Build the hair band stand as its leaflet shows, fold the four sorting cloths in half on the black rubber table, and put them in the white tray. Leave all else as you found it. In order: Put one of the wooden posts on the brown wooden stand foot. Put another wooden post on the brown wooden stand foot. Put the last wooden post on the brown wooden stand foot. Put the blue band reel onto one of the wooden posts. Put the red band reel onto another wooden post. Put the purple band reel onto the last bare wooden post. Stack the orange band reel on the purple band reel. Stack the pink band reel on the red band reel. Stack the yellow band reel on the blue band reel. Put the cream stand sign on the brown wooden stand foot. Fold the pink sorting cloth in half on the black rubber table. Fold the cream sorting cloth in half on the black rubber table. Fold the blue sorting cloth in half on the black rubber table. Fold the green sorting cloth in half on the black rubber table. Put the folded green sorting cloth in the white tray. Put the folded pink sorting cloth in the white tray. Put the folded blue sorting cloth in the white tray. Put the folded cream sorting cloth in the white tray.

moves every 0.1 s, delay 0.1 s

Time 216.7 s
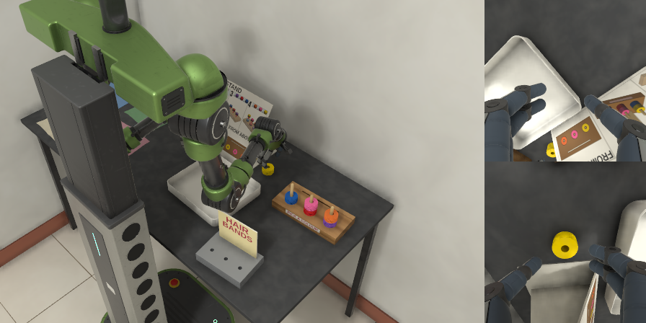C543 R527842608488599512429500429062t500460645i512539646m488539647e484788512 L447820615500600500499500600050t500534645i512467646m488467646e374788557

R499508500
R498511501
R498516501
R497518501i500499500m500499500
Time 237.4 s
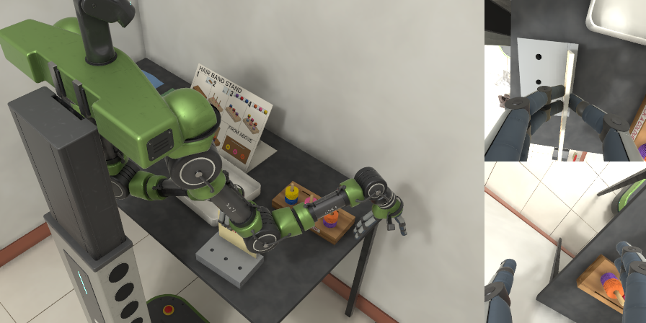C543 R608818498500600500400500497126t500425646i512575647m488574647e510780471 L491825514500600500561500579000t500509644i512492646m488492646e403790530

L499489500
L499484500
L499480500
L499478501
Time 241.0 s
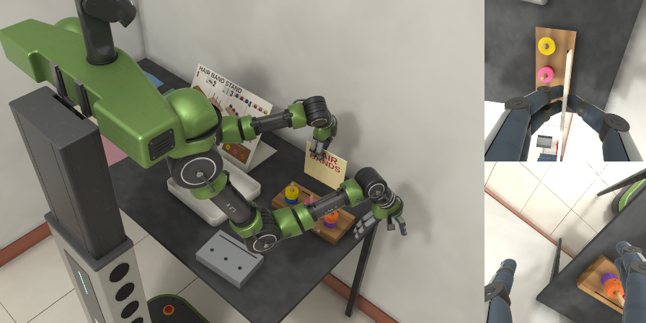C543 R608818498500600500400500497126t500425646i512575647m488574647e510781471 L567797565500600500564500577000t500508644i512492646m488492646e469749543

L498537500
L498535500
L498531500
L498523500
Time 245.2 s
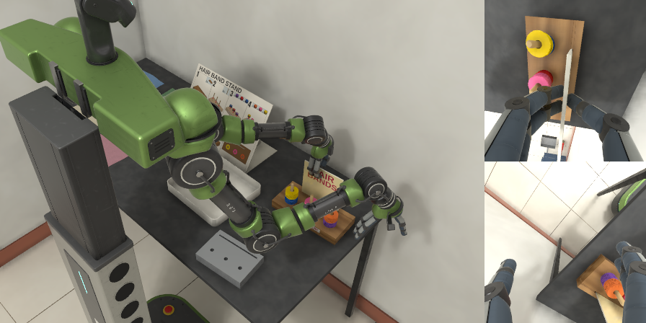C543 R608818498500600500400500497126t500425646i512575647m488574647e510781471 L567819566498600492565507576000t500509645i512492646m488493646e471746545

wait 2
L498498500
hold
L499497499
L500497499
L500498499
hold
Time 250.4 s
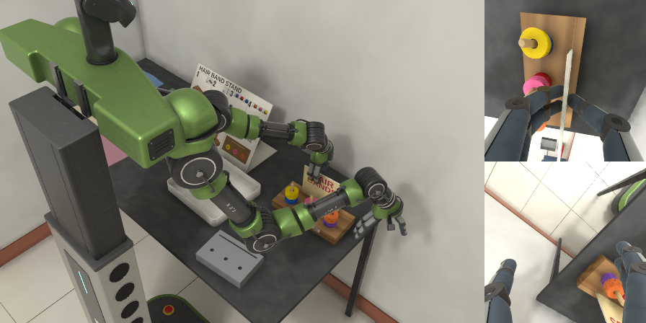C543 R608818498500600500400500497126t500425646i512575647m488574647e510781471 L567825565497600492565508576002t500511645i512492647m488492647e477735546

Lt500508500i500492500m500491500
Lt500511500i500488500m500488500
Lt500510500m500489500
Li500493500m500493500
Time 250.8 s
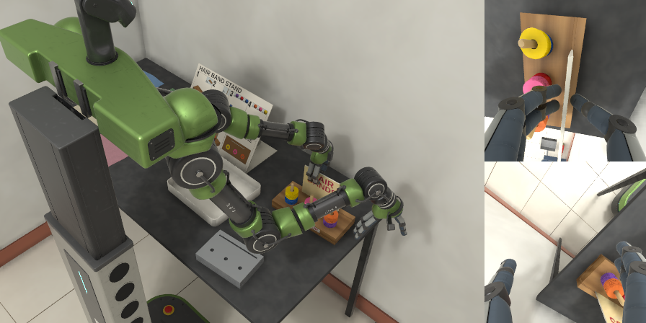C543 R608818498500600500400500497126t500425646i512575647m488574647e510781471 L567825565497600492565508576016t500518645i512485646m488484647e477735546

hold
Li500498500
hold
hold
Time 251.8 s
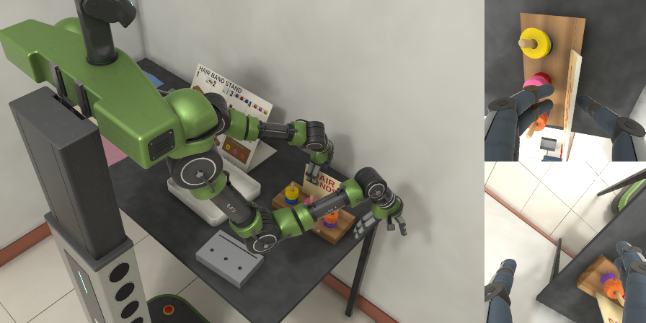C543 R608818498500600500400500497126t500425646i512575647m488574647e510781471 L567824566497600493565507576031t500525645i512477647m488477647e476738546

L496476499503500499500i500498500m500498500
L496471499503500499500t500502500i500497500m500497500
L496469499503500499500
L497469499503500499500t500502500i500498500m500498500
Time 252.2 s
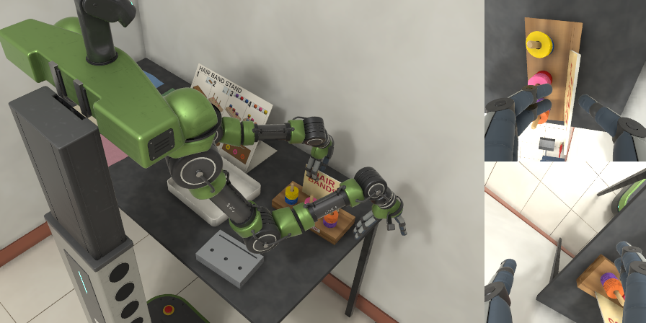C543 R608818498500600500400500497126t500425646i512575647m488574647e510781471 L567817565499600496565504576035t500527645i512474647m488474647e471746544

L497470500503500499500
L498474500503500499500t500502500i500499500m500499500
L498479500i500499500m500499500
L498485499502500500500
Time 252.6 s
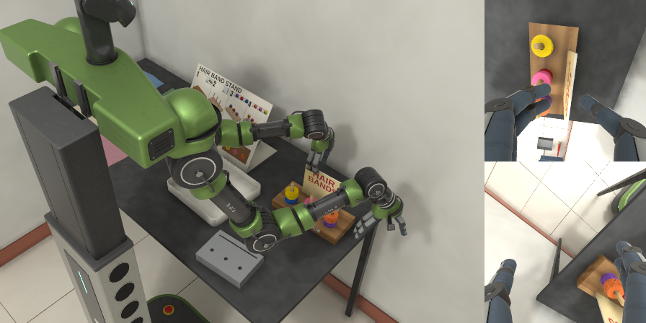C543 R608818498500600500400500497126t500425646i512575647m488574647e510781471 L566809565500600499565501576039t500529645i512473647m488473647e469750543

L498491499501500500500
hold
hold
hold
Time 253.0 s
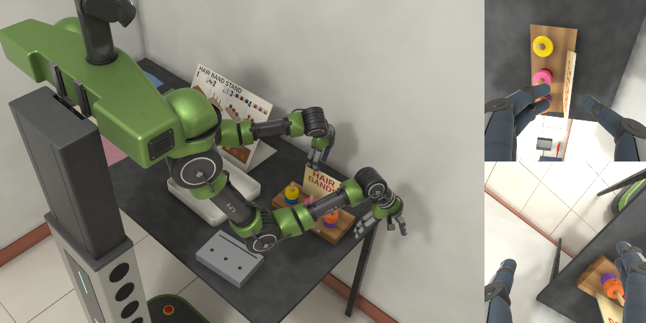C543 R608818498500600500400500497126t500425646i512575647m488574647e510781471 L566806565500600500565500576040t500529645i512472647m488472647e468750543

R496499500 L494499501
R493498499 L488499503m500499500
R488497498 L477499506500499500500
R483496497 L467498508i500499500
R477496496 L457498511500498500500
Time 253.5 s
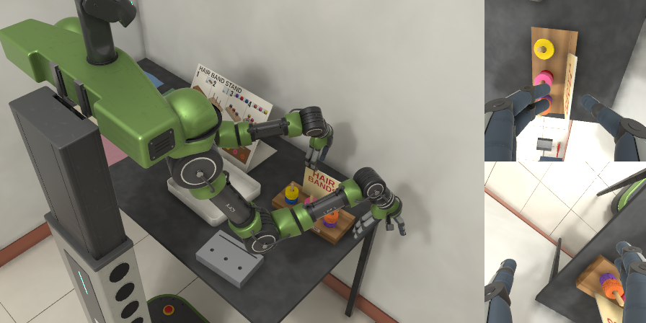C543 R607818498500600501400500497126t500425646i512575647m488574647e509781470 L564806566500600500565500576040t500529645i512472647m488472647e466754543

R473495495 L450498512500498500500t500501500m500499500
R471495495 L445498514500498500500i500499500
R470495494499501500500 L444498514500498500500i500499500
R470495494 L443498514500498500500
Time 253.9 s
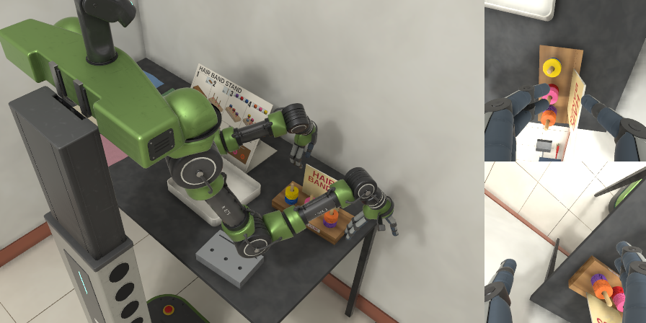C543 R600817497500600501400500497126t500425646i512575647m488574647e503784469 L550805570500600500563500577041t500530645i512471647m488471647e454766544

R470494494 L443499514t500501500i500499500m500499500
R470495495 L444499513500498501500
R469495495 L445499511500498501500i500499500
R470495495 L447500506
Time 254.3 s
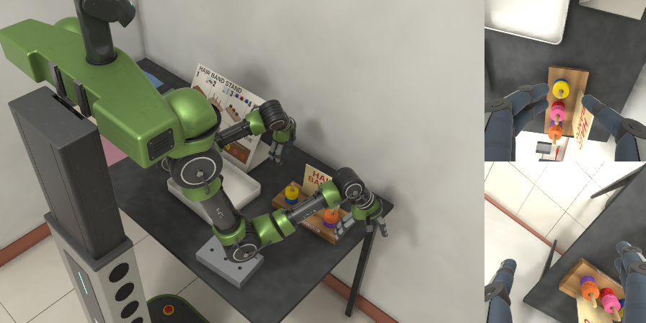C543 R591816495500600500400500498126t500425646i512575647m488574647e496787466 L533805574501600500562499579043t500531645i512471647m488470647e441776544

R470495495 L449502500500498500500
R470495494 L453504492500500500500
R470494494500501500500 L456506484500501500500
R470495494 L460509475500503501500
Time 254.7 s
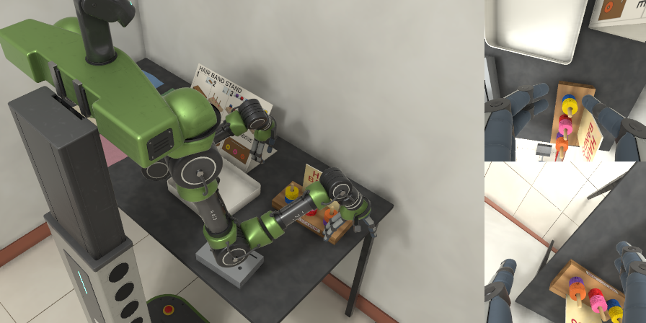C543 R582814493500600500400500498126t500425646i512575647m488574647e488789464 L517806575501600500560499580044t500531645i512470647m488470647e428783543

R470495495 L464511467500504501500
R470495495 L467512460500505501500
R470495495 L468513456500506500500
R470495494 L469514454500506500500
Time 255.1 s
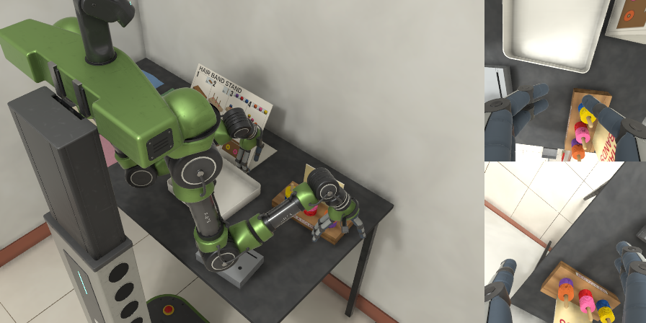C543 R573813492500600500400500499126t500425646i512575647m488574647e481790461 L506809566500600500563499577044t500531645i512470647m488470647e416787539

R470495494 L469514455500505500500
R472495495 L472513458499505500500
R475496496500500500500 L475512462499504500500
R481496497 L480509470
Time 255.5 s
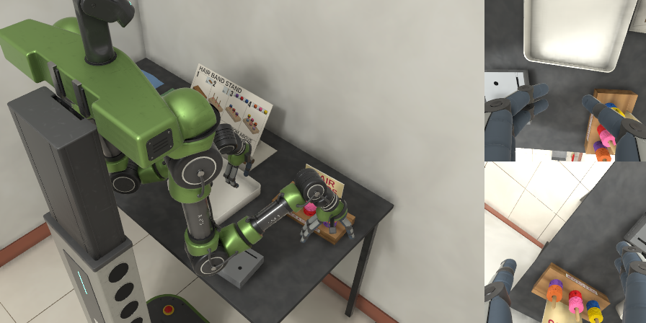C543 R564812490500600500400500499126t500425646i512575647m488574647e473791458 L496813552501600501568499574044t500531645i512470647m488470647e404790535

R487497498 L486506479500502500500
R492498498 L491503488
hold
hold
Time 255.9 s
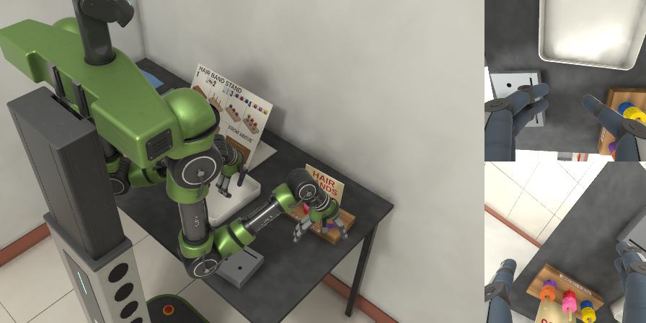C543 R559811489500600500400500499126t500425646i512575647m488574647e469791457 L491816544501600501570499572044t500531645i512470647m488470647e398790534

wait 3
L499500500
L500501499
hold
hold
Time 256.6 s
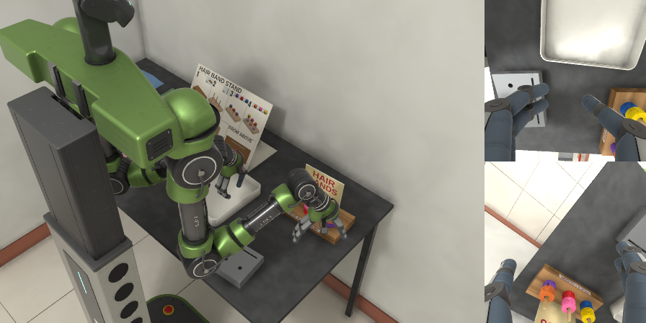C543 R559811489500600500400500499126t500425646i512575647m488574647e469791457 L491816544500600500570499571044t500531645i512470647m488470647e398790535

hold
hold
B500501500
B498506500
B497512500
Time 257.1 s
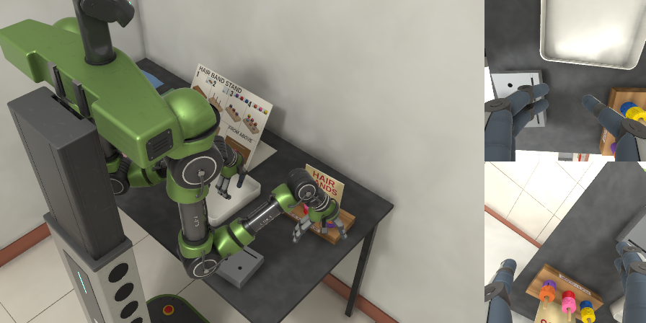C543 R559811489500600500400500499126t500425646i512575647m488574647e469791457 L491816543500600500570499571044t500531645i512470647m488470647e398790535

B495519500
L496499502 B493525501
B491531501
B490537501
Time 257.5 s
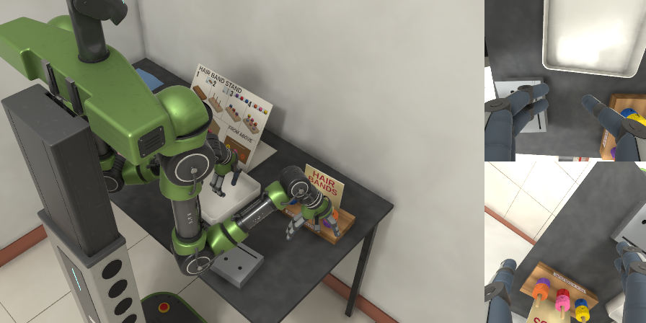C543 R552811493500600500400500499126t500425646i512575647m488574647e462791460 L485816547500600501570499571044t500531645i512470647m488470647e391790538

B489542501
B487547501
B486552501
B485556501
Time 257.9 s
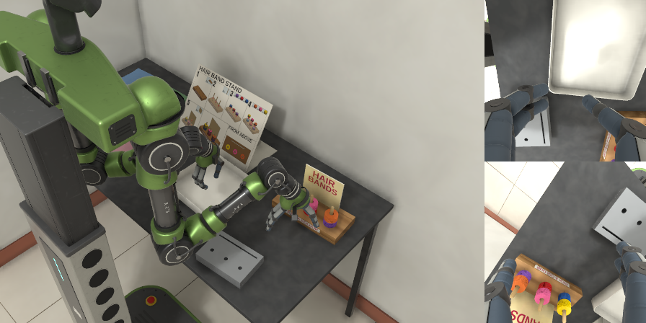C543 R536811502500600500400500499126t500425646i512575647m488574647e447791469 L469816556500600501570499572044t500531645i512470647m488470647e375790547

B484560501
B483563501
B482566501
B481568502
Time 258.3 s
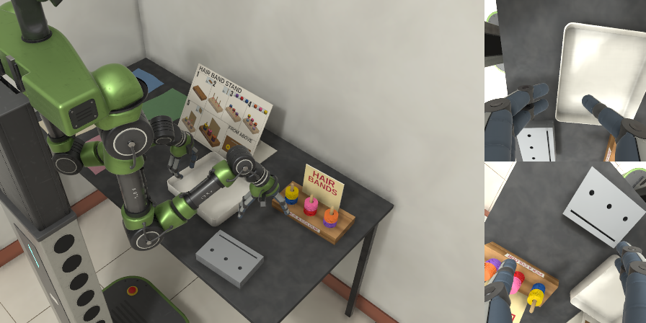C543 R513811516500600500400500499126t500425646i512575647m488574647e424791483 L446816570500600500570499572044t500531645i512470647m488470647e352790560

B481570502
B481571501
B480572501
B480572502
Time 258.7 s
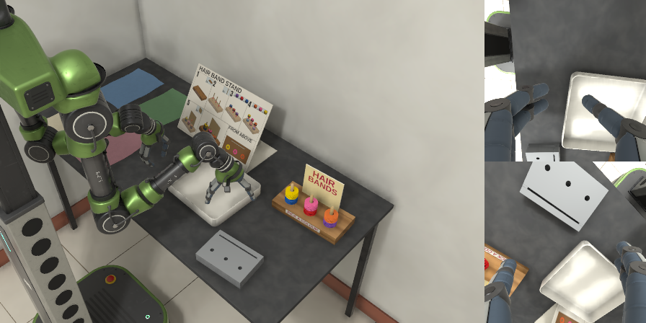C543 R486811531500600500400500498126t500425646i512575647m488574647e397791498 L418816585500600500569499572044t500531645i512470647m488470647e325790575

B481571502
B481569501
B481568501
B482566501
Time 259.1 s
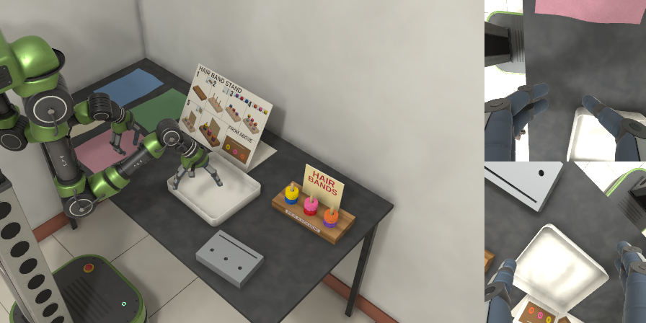C543 R458811547500600500400500498126t500425646i512575647m488574647e369791513 L390816601501600500569499572044t500531645i512470647m488470647e297790590

B483563501
B484559501
B485555502
R500500499 B486551502
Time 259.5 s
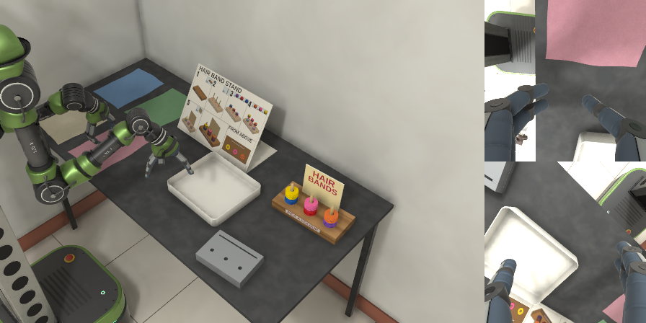C543 R433811561500600500400500497126t500425646i512575647m488574647e345791527 L365816614501600500569499573044t500531645i512470647m488470647e272790603

B487546501
B489541500
B491535500
B492530501
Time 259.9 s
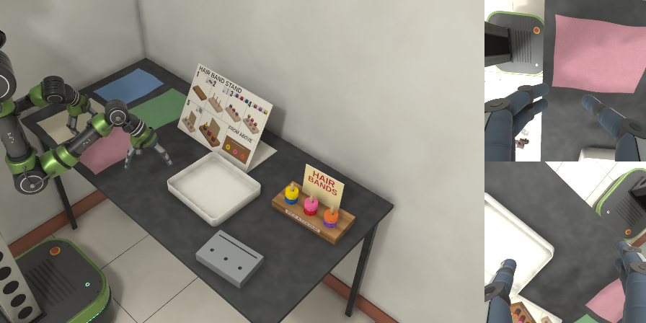C543 R415811572500600500400500497126t500425646i512575647m488574647e326791537 L346816624501600500568499573044t500531645i512470647m488470647e254790613

B493524501
B495518501
B497511500
hold
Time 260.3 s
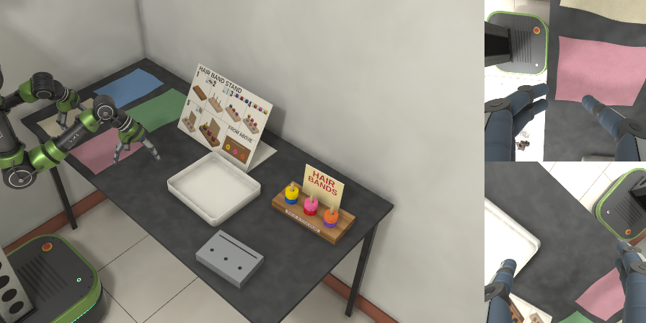C543 R405811577500600500400500497126t500425646i512575647m488574647e317791542 L336816630501600500568499573044t500531645i512470647m488470647e244790618

hold
hold
hold
hold
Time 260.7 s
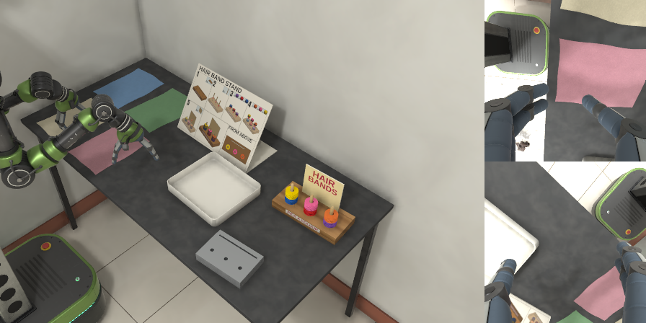C543 R404811577500600500400500497126t500425646i512575647m488574647e316791543 L336816630500600500568499573044t500531645i512470647m488470647e243790619

hold
hold
hold
hold
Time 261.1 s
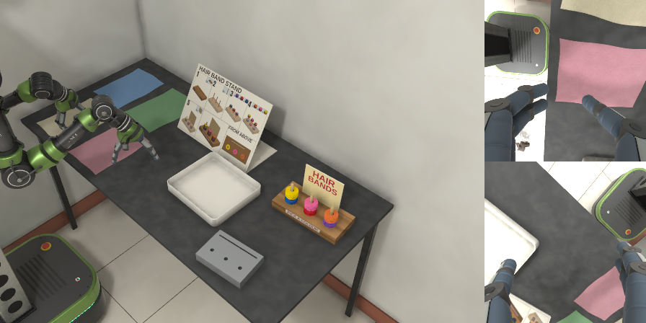C543 R404811577500600500400500497126t500425646i512575647m488574647e316791543 L336816630500600500568499573044t500531645i512470647m488470647e243790619

hold
R499504500e500505500 L499504500e500505500
R499512500e500513500 L499512500e500513500
R498521500e500521500 L498521500e500521500
